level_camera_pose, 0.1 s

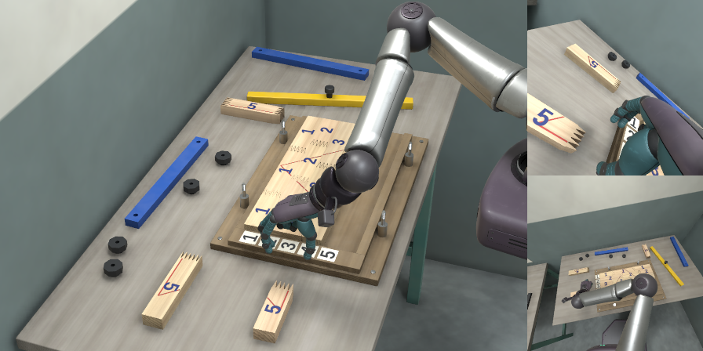R 26 1068 1230, -5 100 2, -95 -5 31, 60, tips 15 9 125, 24 84 125, 6 84 125, -10 40 67, -21 39 60. Base. Camera 1148, -1 59 81, 100 2 0
R507767558495600502405495531060t500500500i500500500m500500500r500500500l500500500 B500500500

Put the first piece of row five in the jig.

R501768541498600500405498531061r500500499
